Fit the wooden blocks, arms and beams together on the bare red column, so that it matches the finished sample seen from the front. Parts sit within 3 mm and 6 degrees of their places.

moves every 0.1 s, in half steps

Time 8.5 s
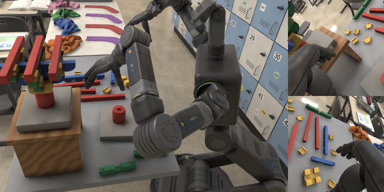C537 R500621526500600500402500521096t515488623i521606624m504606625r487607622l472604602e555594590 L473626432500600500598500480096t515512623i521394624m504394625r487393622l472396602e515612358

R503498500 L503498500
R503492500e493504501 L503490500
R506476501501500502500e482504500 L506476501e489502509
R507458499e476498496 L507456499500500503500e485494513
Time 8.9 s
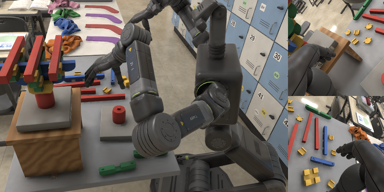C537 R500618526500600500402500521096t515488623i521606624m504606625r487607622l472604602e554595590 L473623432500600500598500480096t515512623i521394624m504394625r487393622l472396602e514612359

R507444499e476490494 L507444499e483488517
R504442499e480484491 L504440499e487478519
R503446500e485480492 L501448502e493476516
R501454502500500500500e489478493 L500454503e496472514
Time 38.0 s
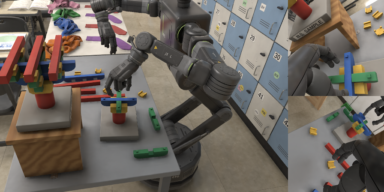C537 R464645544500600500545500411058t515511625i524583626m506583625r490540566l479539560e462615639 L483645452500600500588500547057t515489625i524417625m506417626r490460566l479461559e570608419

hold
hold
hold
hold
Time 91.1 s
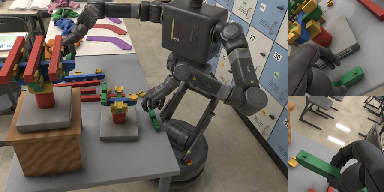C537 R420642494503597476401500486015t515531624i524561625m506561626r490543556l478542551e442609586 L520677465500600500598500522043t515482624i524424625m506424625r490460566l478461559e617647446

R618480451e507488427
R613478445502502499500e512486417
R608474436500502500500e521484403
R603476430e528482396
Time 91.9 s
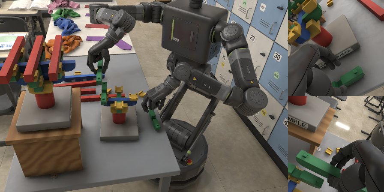C537 R463633467503597478401500489015t515531624i524561625m506561626r490543556l478542551e452602550 L521677465500600500597500522043t515482624i524424625m506424625r490460566l478461559e617648445

R588478415500502500500e571450407
R585494417500502500500e578460409
R572514430500502500500e568482428
R553540448500502500500
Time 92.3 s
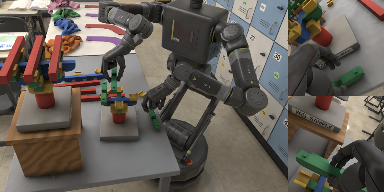C537 R479632451502598478400500490015t515531624i524561625m506561626r490543556l478542551e466594533 L521677465500600500597500522043t515482624i524424625m506424625r490460566l478461559e617648445

R531552472
R514552489
R504538499
hold
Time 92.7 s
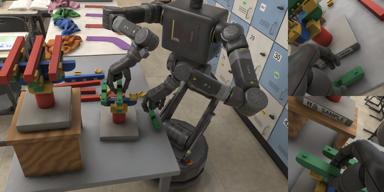C537 R483642446502598478400500491015t515531624i524561625m506561626r490543556l478542551e470599529 L521677464500600500597500522043t515482624i524424625m506424625r490460566l478461559e617648445

hold
hold
hold
hold
R498498504500502500500 L498498504
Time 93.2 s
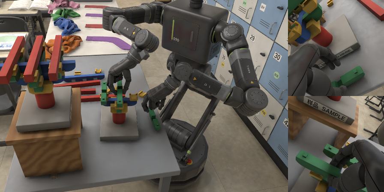C537 R483642446502598478400500491015t515531624i524561625m506561626r490543556l478542551e470600529 L521677464500600500598500522043t515482624i524424625m506424625r490460566l478461559e617648445

R495498507 L497498505
hold
hold
hold
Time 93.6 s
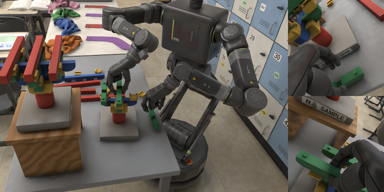C537 R483642447502598478400500492015t515531624i524561625m506561626r490543556l478542551e470600529 L520677465500600500597500522043t515482624i524424625m506424625r490460566l478461559e616648446

R500504503501498504500
R500510503501498507500
R501512504502498506500
R500508503
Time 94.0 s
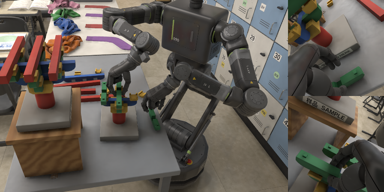C537 R483644447499598479400497491015t515531624i524561625m506561626r490543556l478542551e470600529 L520677465500600500597500522043t515482624i524424625m506424625r490460566l478461559e616648446

R500508503
R500510503
hold
R499502506
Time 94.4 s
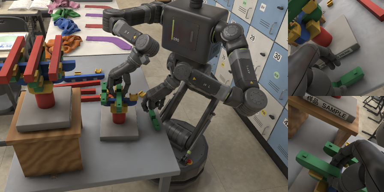C537 R483646447499598479400497491015t515531624i524561625m506561626r490543556l478542551e470602529 L520677465500600500597500522043t515482624i524424625m506424625r490460566l478461559e616648446

hold
hold
R500498503
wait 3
R500498503t500510497i499495499m500494497 L498520501t500498500i500502500m500503500
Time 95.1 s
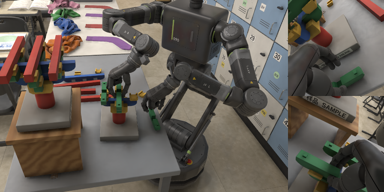C537 R482647447499598479400497491015t515531624i524561625m506561626r490543556l478542551e470602529 L520677465500600500597500522043t515482624i524424625m506424625r490460566l478461559e616648446

R500500503t500504499i500498500m500498499 L500540500t500492500i500508500m500509500
Rt500499500i500501500m500501500 L501550502t500489500i500511500m500512500
R500500503t500499500i500501500 L501540502500500500500t500489500i500512500m500512500
Rt500498500i500502500m500502500 L501524504t500490500i500511500
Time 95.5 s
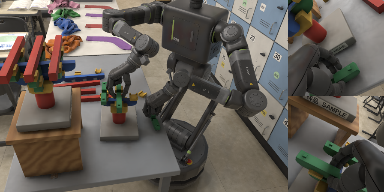C537 R482647447499598479400497491019t515529624i524562626m506562626r490543556l478542551e470602529 L520686464500600500597500522020t515471624i524436625m506437626r490460566l478461559e618651448

R500494503t500498500i500503500m500503500 Lt500492500i500505500m500506500
R500480503t500494500i500506500m500507500r500499501l500499501 Lt500501500i499500500m500501500
R498464504500498500500t500490500i500511500m500512500r500499502e501476502 Lt501496498i499502499m500503498r500500499
R496444508501490502500i500511500m500511500r500498506l500499504e493462514 Lt501490496i499505498m499506497r500500497l501500497
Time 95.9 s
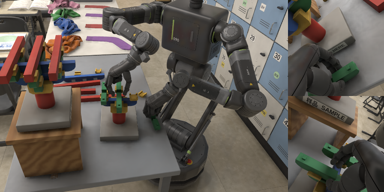C537 R482643447499598480401497490035t515522624i524571626m506571626r490542557l478541552e470600529 L520686465500600500597500522017t515470624i523438625m507438625r490460566l478461559e619652448

R491432518504480502500r500499504l501499504 Lt502487496i499506498m499507497
R481436539506470501500r500499507l501499506 Li499506498r500500497
R469452562508464501500 L500496503t501487497i499507498m500507498r500500497l501500498
R459482578508460501500r500499504l500499504 L498480501l501499498
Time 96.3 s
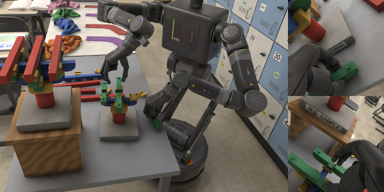C537 R478632455502599484405497470043t515518624i524576626m506576626r490541565l479539558e463594537 L521686465500600500597500522016t515469624i523439625m506439625r490460562l479461556e619651448

R457508583510460502500l500500502 L498460501t501487496r500500497l500500498
R458528584510460502500e435518598 L498438501500502500500r500500497l500500498
R460534583508460504500e442518602 L500424503499504498500
R458536584508460504500 L500406503497506500500r500499497l500499498
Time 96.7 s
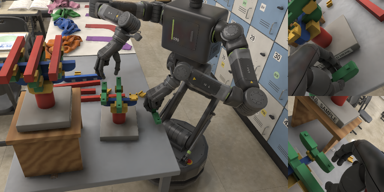C537 R470638471503599490416497446043t515518624i524576626m506576626r490540566l479539559e450596555 L520675465500600500598500521015t515469624i524439625m506439626r490460559l479460553e617648446

R460536583508460504500 L497394503497506500500
R460534583508460504500 L490388500497506500500
R461536582507460505500 L480386498499508498500e446442475
R460536583507460505500 L462392492499508498500t500487496r499499499l500499499e434442480
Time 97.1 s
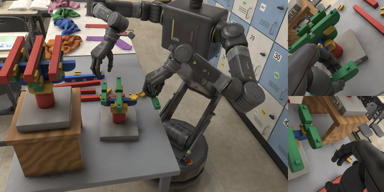C537 R463644485502600495431498427043t515518624i524576626m506576626r490540566l479539559e443601576 L518656465500600498599500517015t515469624i524439625m506439626r490459557l479459552e609639441

R460536583508460506500 L446402488497508500500e423444486
R460534583506460508500 L429420486497506500500
R463536580505462506500 L422440484497506500500r500498499
R461534582504460507500 L423466483
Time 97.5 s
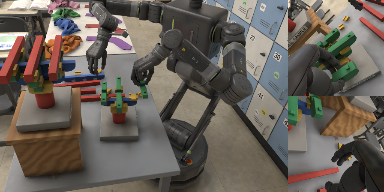C537 R454652502498600500455499411043t515518624i524576626m506576626r490540566l479539559e442606598 L504640461501600497599500512015t515469624i524439625m506439626r490457556l478458551e594629439

R461534582504460507500 L436490485498504501500
R462534583505460509500 L460514492498504501500
R464536582505460509500 L483522496
R464536582502460509500 L499520498
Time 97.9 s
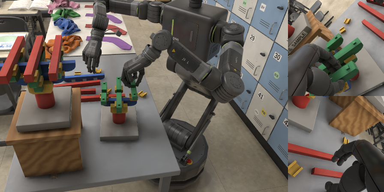C537 R446660518492600501481499402043t515518624i524576626m506576626r490540566l479539559e446609618 L496642460501600496600500510015t515469624i524439625m506439626r490457556l478458551e586629441

R463536580502460509500
R461536582502460509500
R463538580502460509500
R466542575500462510500
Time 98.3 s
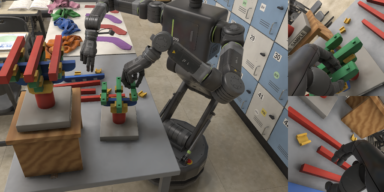C537 R439666532487599499504500400043t515518624i524576626m506576626r490540566l479539559e453610633 L496643460500600496600500510015t515469624i524439625m506439626r490457556l478458551e587630441

R471544565499466508500
R480546548499474506500
R487542529501484504500
R495528512500492503500
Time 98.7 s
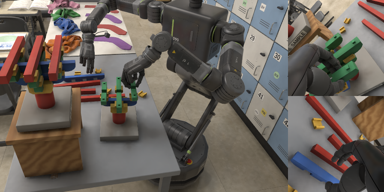C537 R434676542483599496522500402043t515518624i524576626m506576626r490540566l479539559e457610638 L496643460500600496600500510015t515469624i524439625m506439626r490457556l478458551e587630441

hold
R503500500
hold
hold
hold
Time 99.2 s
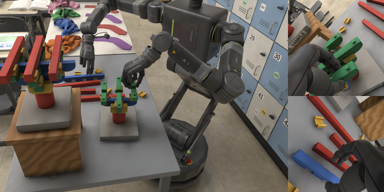C537 R434677542483598496523500403043t515518624i524576626m506576626r490540566l479539559e457610638 L496643460500600496600500510015t515469624i524439625m506439626r490457556l478458551e587630441

hold
R506496498 L504498499
hold
hold
Li499506498m499508496
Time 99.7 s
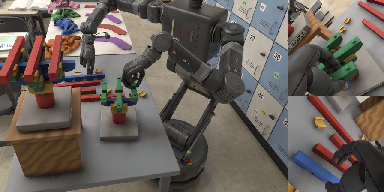C537 R434677542483598496523500403043t515518624i524576626m506576626r490540566l479539559e457610638 L497643459500600496600500510015t515469624i524439625m506439626r490457556l478458551e587630441

R502498499
hold
L504498499
L504504499500502503500
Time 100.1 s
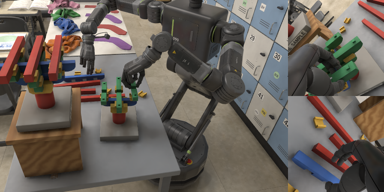C537 R434677542483598496523500403043t515518624i524576626m506576626r490540566l479539559e457611638 L497643459500600496600500510015t515469624i523439625m506440625r490457556l478458551e587630441

L504508499499504506500
L503508500
L503506500
L503510500
